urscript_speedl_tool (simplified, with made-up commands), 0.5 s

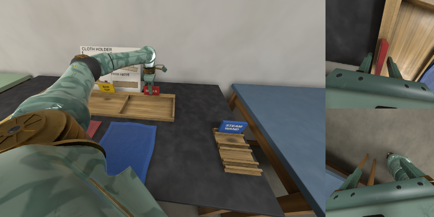R 465 279 -311, -1 100 -1, -69 -1 -73, 110. L -73 390 590, 1 100 0, -11 0 -99, 42. Base. Head 45 43. Camera 457, 0 68 73, 100 0 0

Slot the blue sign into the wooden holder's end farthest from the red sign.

right: speedl(in_tool([0.000, 0.000, 0.000, 0.00, 0.00, 0.00]), a=5)
right: rq_move(0)
left: speedl(in_tool([0.064, 0.038, -0.110, 0.00, 0.00, 0.00]), a=5)
left: rq_move(157)
set_base([0.000, 0.000, 0.000])
set_head([0.00, 0.00])
